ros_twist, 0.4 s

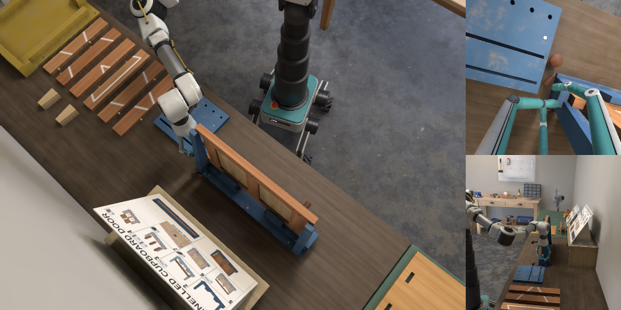R 589 -195 879, 1 10 -100, 55 83 9, 41, tips 0 28 181, 23 13 200, -23 13 200. Base. Camera 1041 252 2255, -31 -20 -93, -37 93 -8

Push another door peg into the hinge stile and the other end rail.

twist: {linear: {x: 0.001, y: -0.002, z: -0.015}, angular: {x: 0.00, y: 0.00, z: 0.00}}
gripper: {position: 0.041}
thumb: {thumb_x: 0.000, thumb_y: 0.000, thumb_z: 0.000}
index: {index_x: 0.000, index_y: 0.000, index_z: 0.000}
middle: {middle_x: 0.000, middle_y: 0.000, middle_z: 0.000}
cmd_vel: {linear: {x: 0.000, y: 0.000}, angular: {z: 0.000}}
